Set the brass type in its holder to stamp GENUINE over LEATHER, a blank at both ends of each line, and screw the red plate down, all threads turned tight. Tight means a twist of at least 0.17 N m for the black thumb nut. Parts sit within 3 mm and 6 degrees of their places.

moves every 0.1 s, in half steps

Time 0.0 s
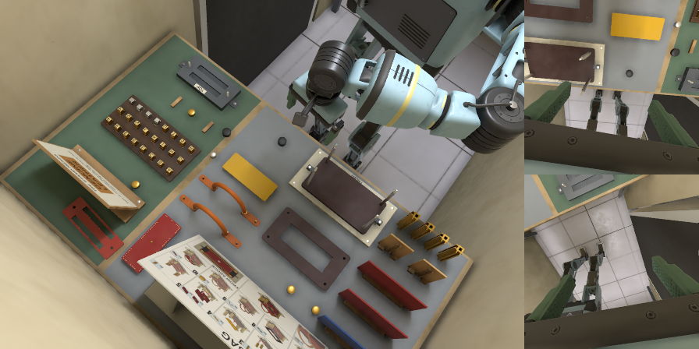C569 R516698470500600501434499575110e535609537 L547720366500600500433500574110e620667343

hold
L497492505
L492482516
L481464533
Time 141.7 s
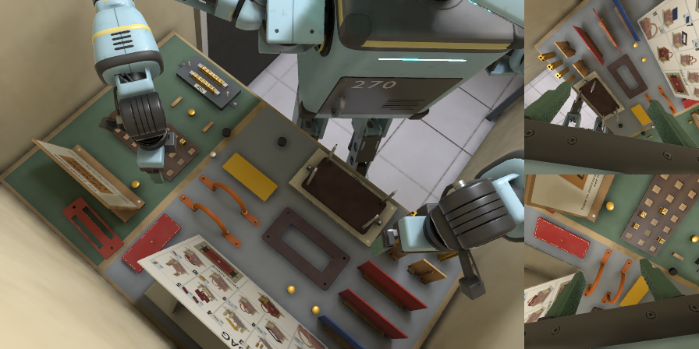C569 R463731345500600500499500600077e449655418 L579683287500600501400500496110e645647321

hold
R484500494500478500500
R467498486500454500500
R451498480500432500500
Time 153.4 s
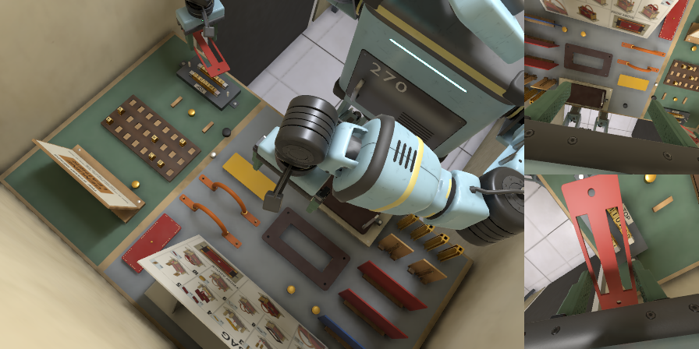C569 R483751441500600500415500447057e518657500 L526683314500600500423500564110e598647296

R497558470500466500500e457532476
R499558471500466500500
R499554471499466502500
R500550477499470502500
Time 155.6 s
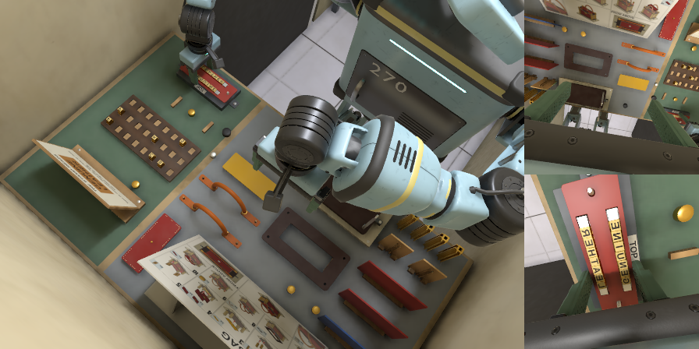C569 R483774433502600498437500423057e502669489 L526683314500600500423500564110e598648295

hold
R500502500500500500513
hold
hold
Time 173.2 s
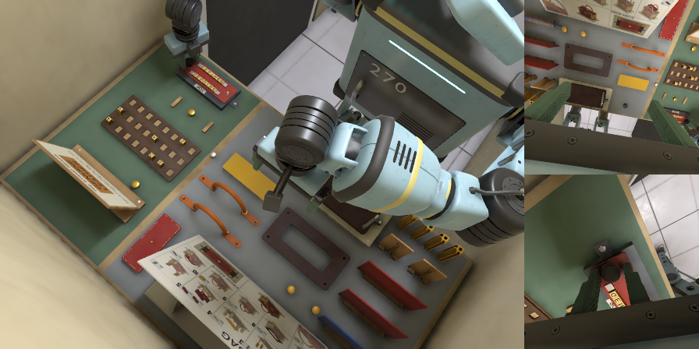C569 R474772441500600500577500564033e505669492 L526683314500600500423500564110e598648295

R499500502499394502500
R499500502499392502500
R501500502502392501500
R500500500502394501500
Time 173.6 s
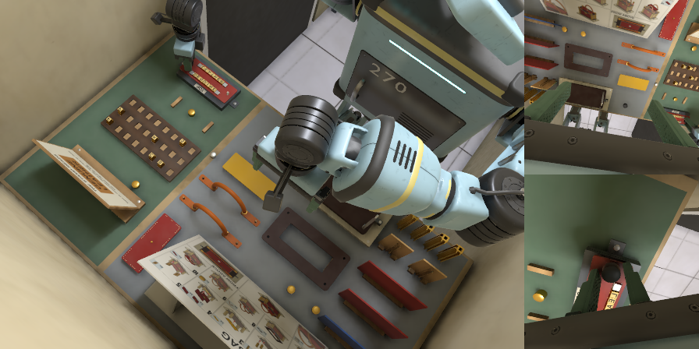C569 R474772441500600500506500600033e505668492 L526683314500600500423500564110e598648295

R498500499499394502500
R499500502499394502500
R499498502499394502500e503502503
R499500502499394502500
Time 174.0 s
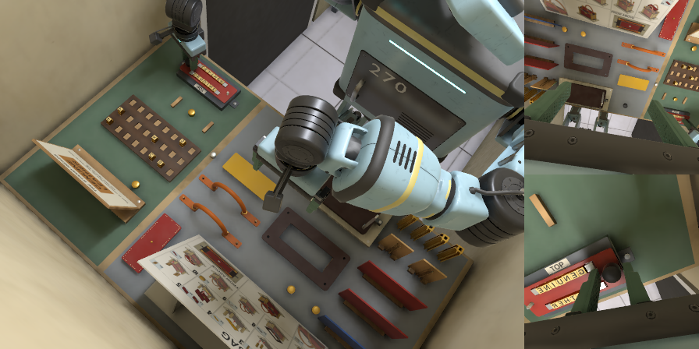C569 R474772442500600500432500573033e505668492 L526683314500600500423500564110e598648295

R498500501501394502500
R499500502502394501500
R499500498500392500500
R498500499499394502500
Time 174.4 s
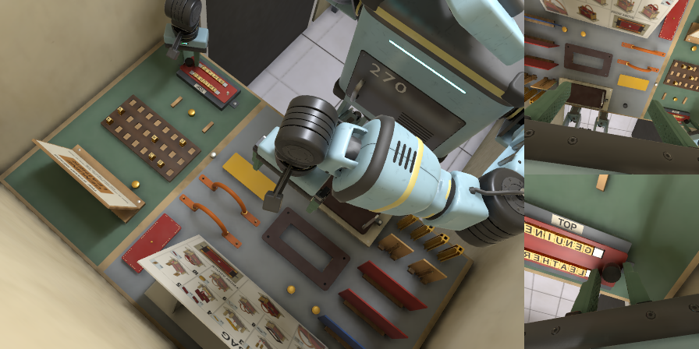C569 R473772442501600500400501500033e505667492 L526683314500600500423500564110e598648295

R498500499499394502500e500502500
R498500499499394502500
R499500498499394502500
R501500498499394502500
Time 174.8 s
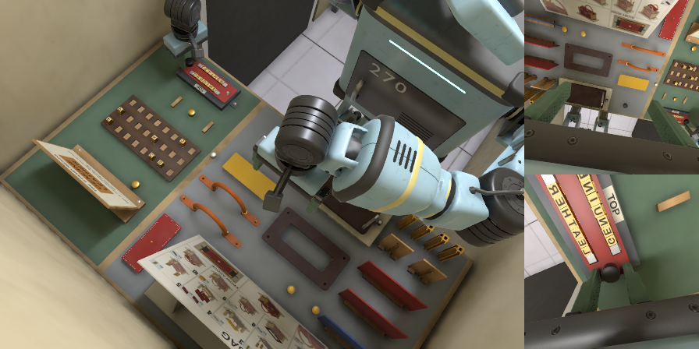C569 R473772442500600500431500428033e504667491 L526683314500600500423500564110e598648295

R501500498499394502500
R500500500501392502500e500502500
R501500498501392502500
R501500498499394502500
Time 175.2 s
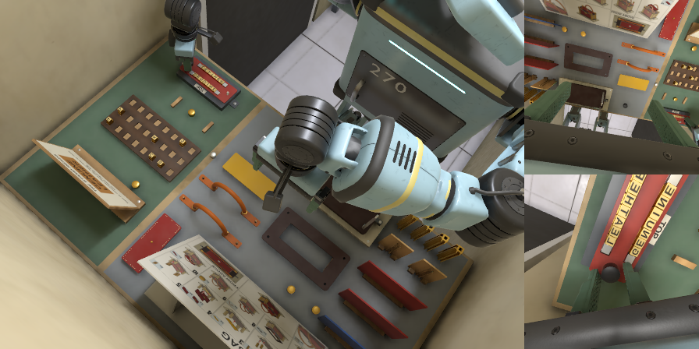C569 R473772441500600500505500400033e504667491 L526683314500600500423500564110e598648295

R500500500500422500500
R500498500500466500500
R500500500500492500500
R500500500500500500467
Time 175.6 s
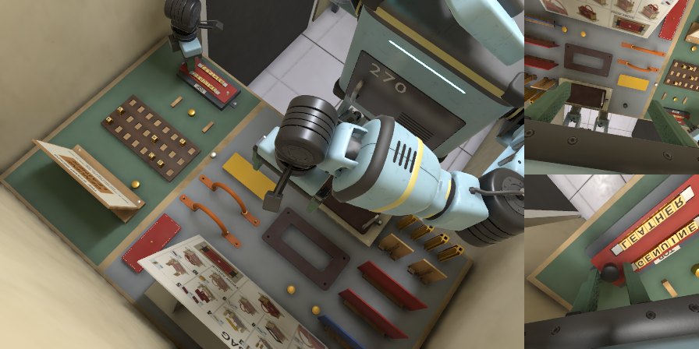C569 R473772441500600500540500408033e504666491 L526683314500600500423500564110e598648295

hold
hold
hold
hold
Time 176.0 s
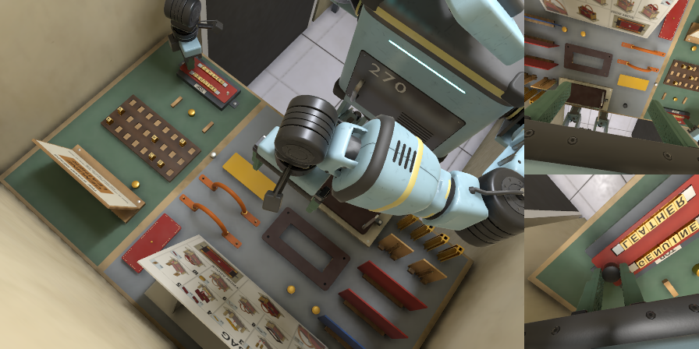C569 R473772441500600500539500408024e504666491 L526683314500600500423500564110e598648295

R501500498500528500500
R501500498498572499500
R500500500498600499500e503506503
R500500500499606498500
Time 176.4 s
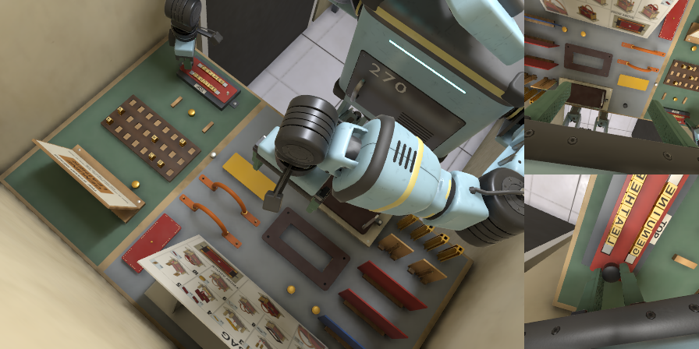C569 R473772442500600500485500401024e504667491 L526683314500600500423500564110e598648295

R500500500499606498500
R501500498499608498500
R501500498499608498500
R501500498499606498500e505506505
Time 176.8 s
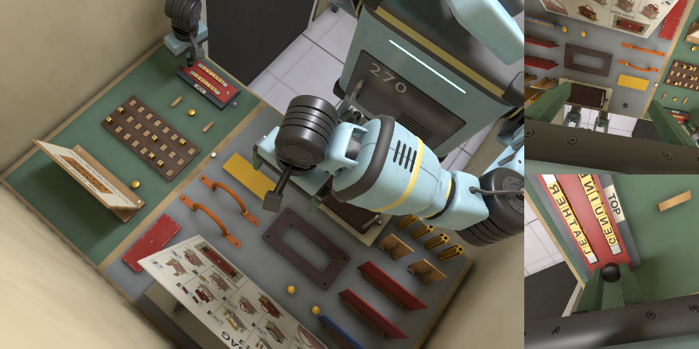C569 R473772442500600500418500443024e504667491 L526683314500600500423500564110e598648295

R501500498499606498500
R501500498499608498500
R502500499499608498500
R502500499499606498500
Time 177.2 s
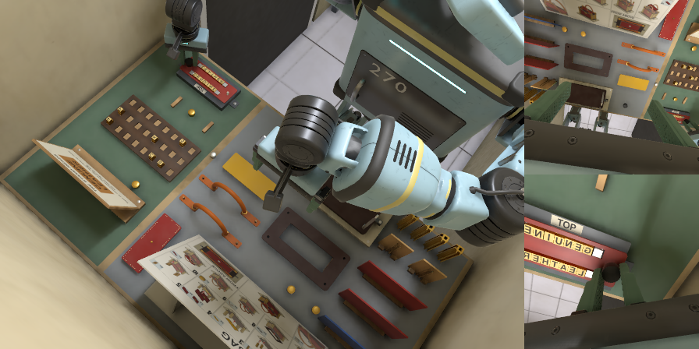C569 R473772442499600500402499521024e505667492 L526683314500600500423500564110e598648295

R501500498499606498500
R501500498499606498500e500506500
R501500498499608498500
R501500498497608497500
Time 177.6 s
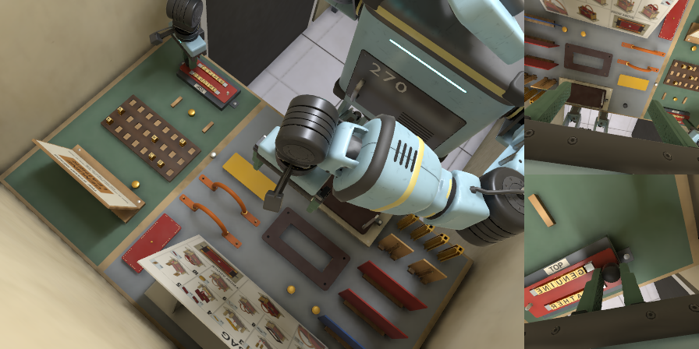C569 R474772442499600501448499585024e505668492 L526683314500600500423500564110e598647295

R501500498497606497500
R501500498497608497500e503506503
R501500498499608498500
R501500498499606498500
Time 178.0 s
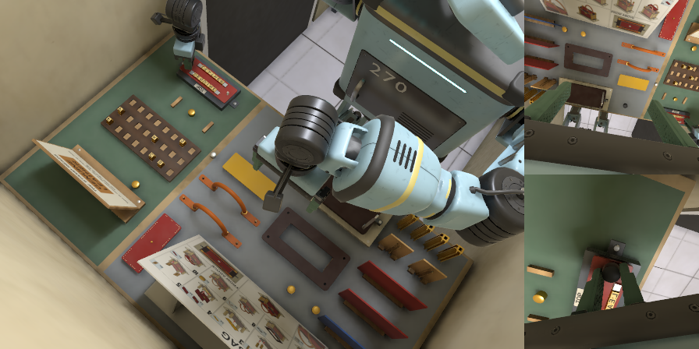C569 R474772441500600501527499596024e505669492 L526683314500600500423500564110e598648295

R501500498499606498500
R501500498498606499500e503506503
R501500498498606499500
R501500498498606499500
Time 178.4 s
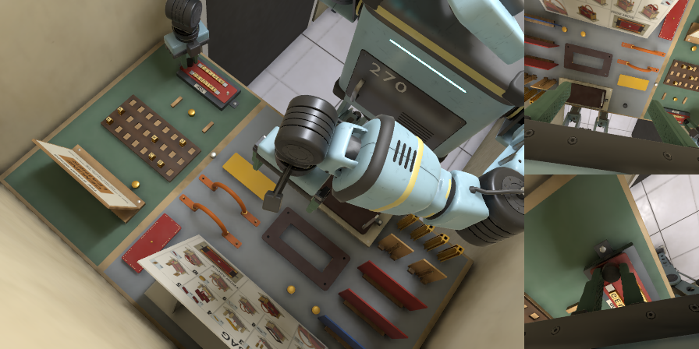C569 R473772441500600501588500547024e505669492 L526683314500600500423500564110e598647295

R501500498498578499500
R501500498498536499500
hold
hold
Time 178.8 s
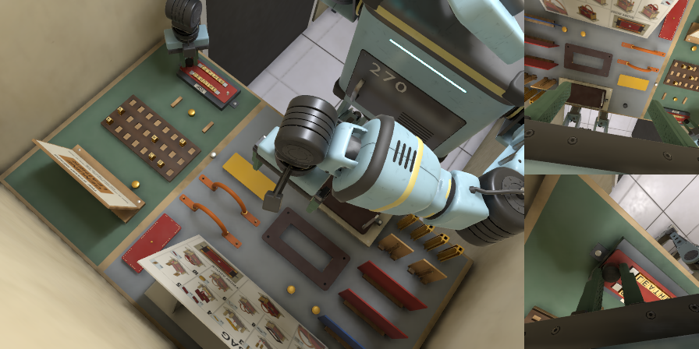C569 R473772441500600500597500522024e505669492 L526683314500600500423500564110e598648295

R501500498498498499510
R501500498498498499509
hold
hold
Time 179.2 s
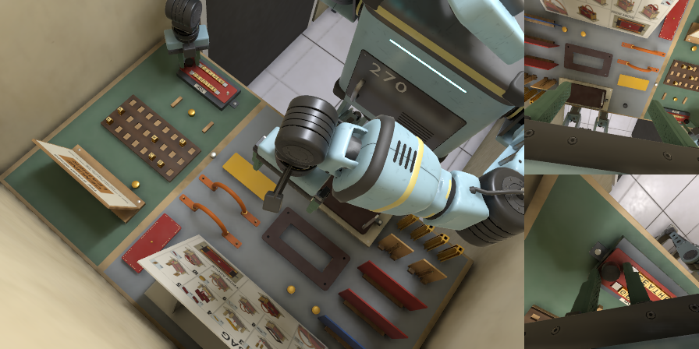C569 R474772441500600500597500523033e505669492 L526683314500600500423500564110e598648295

R499500502500490500500
R500500500500452500500
R502500501499412502500
R502500501499396502500e503502503
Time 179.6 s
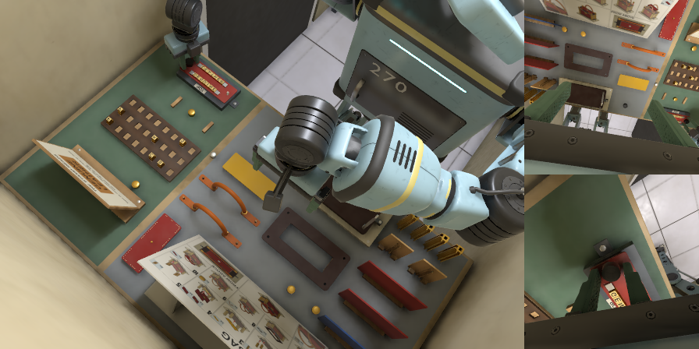C569 R474772441500600499577500564033e505669492 L526683314500600500423500564110e598648295

R499500502501394502500
R499500502501394502500
R501500502500392500500
R501500502500394500500
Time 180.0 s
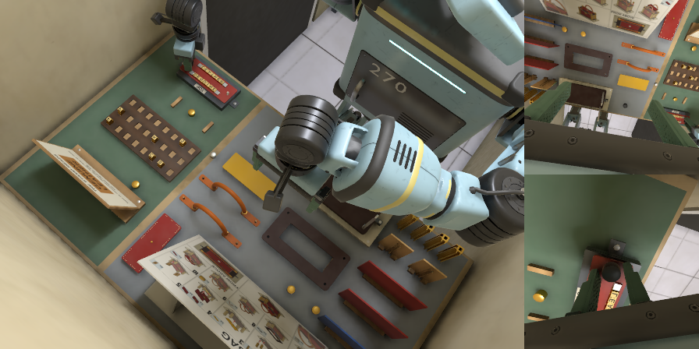C569 R474772441500600500507500600033e505668492 L526683314500600500423500564110e598648295

R499500502499394502500
R499500502499392502500e503504503
R498500499499392502500
R498498499501394502500
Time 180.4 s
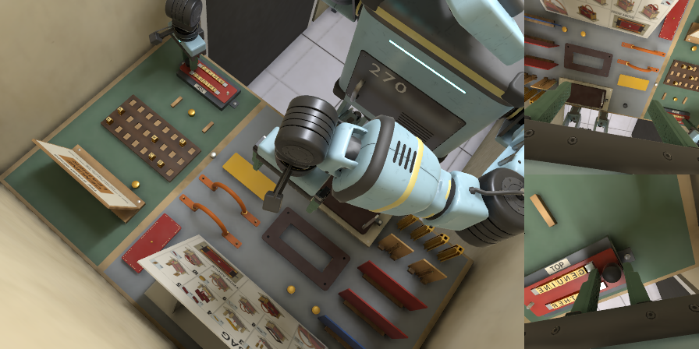C569 R474772441500600499432501573033e506668492 L526683314500600500423500564110e598648295

R499500502501394502500
R499500502500394500500
R498500499499394502500
R498500499499394502500
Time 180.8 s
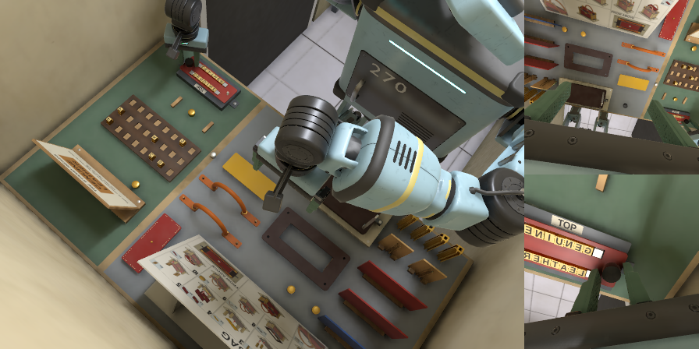C569 R473772442500600499400500501033e505667492 L526683314500600500423500564110e598648295

R498500499501392502500e500502500
R498500499501392502500
R499500498499394502500
R498500499500394500500
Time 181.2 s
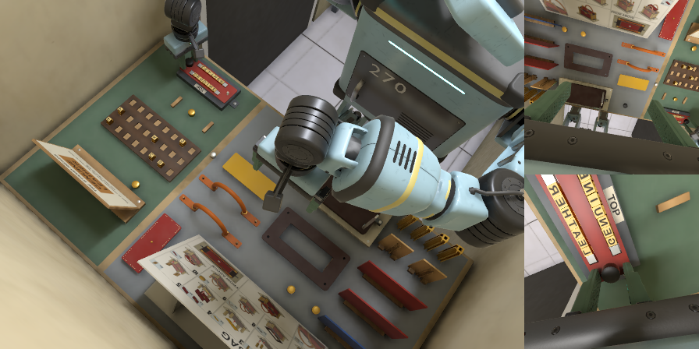C569 R473772441500600500431500428033e505667491 L526683314500600500423500564110e598648295

R500500500500394500500
R501500498499394502500e501502502
R501500498499392502500
R501500498499392502500
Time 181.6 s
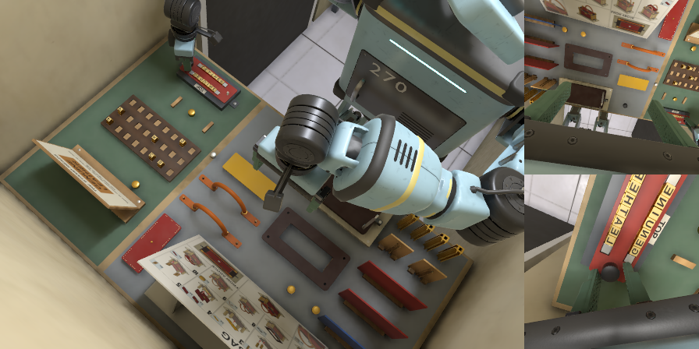C569 R473772441500600500505500400033e504667491 L526683314500600500423500564110e598647295

R500500500499404502500
R501498498499444502500
R500500500500482500500
hold
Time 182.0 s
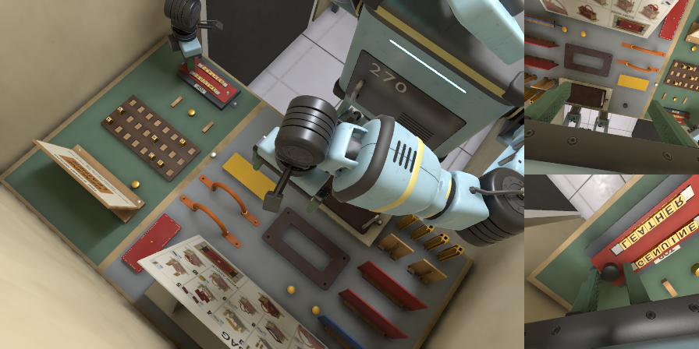C569 R473772441500600500540499408033e504667491 L526683314500600500423500564110e598648295

R500500500500500500467
hold
hold
hold
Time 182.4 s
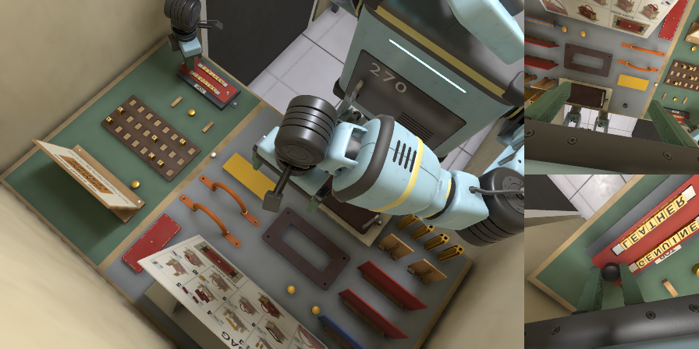C569 R473772441500600500540500408023e504667491 L526683314500600500423500564110e598648295

R501500498500510500500
R501500498500550500500
R500500500501588498500
R500500500501604498500e505506505
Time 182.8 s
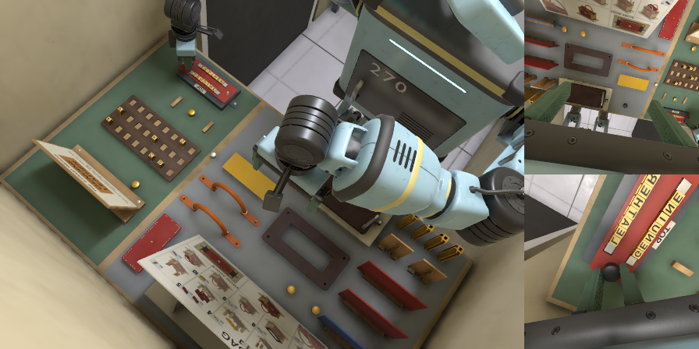C569 R473772441500600500495500400023e504666491 L526683314500600500423500564110e598648295

R500500500501608498500
R500500500501608498500
R500500500499606498500
R500500500499606498500
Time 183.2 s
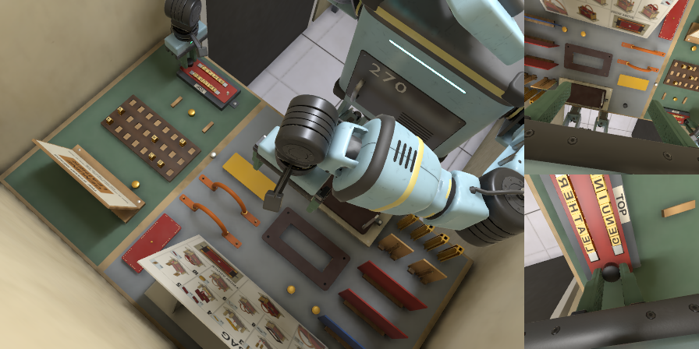C569 R473772442500600500424500435023e505667491 L526683314500600500423500564110e598648295

R501500498501606498500
R501500498501608498500e501504502
R501500498499608498500
R501500498499606498500
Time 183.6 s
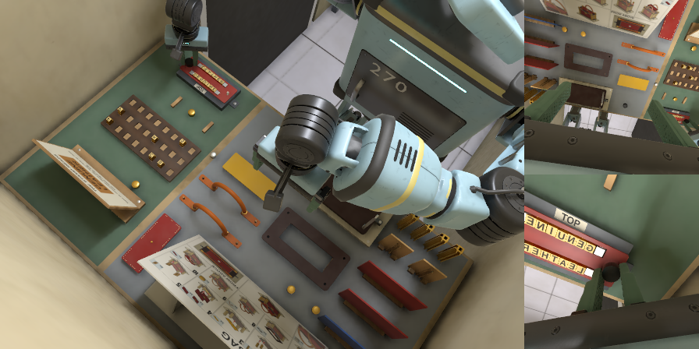C569 R473772442499600500401499511023e505667492 L526683314500600500423500564110e598647295

R501500498499606498500
R501500498499606496500e505506505
R501500498499608496500
R501500498499608498500
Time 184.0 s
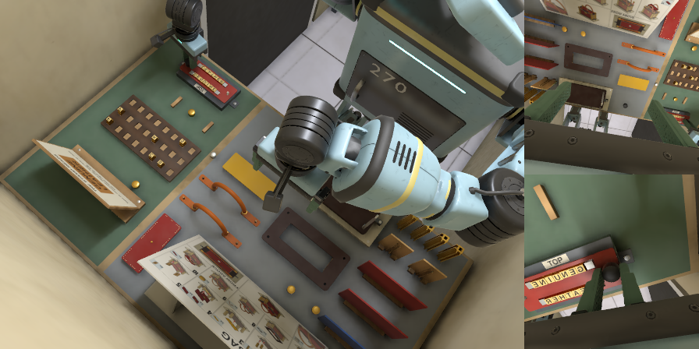C569 R474772442500600501440499580023e505668492 L526683314500600500423500564110e598648295

R501500498499608498500
R501500498497606497500
R501500498496606499500
R501500498498606499500e503506503
